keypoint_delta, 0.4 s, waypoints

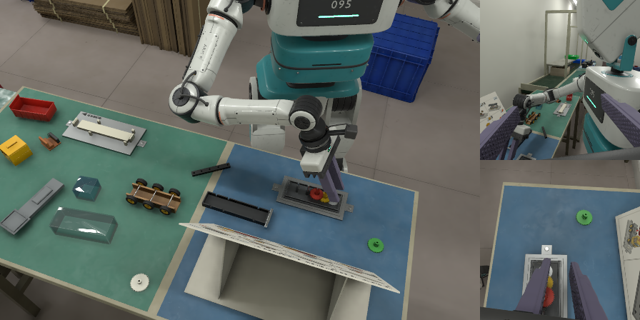R 248 888 583, 39 90 -20, -44 0 -90, 30. L 500 500 783, -100 10 3, 1 -20 98, 128. Camera 982, 0 79 61, 100 -1 0

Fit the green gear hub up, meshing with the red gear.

R575502437500497470480497483 L500500500
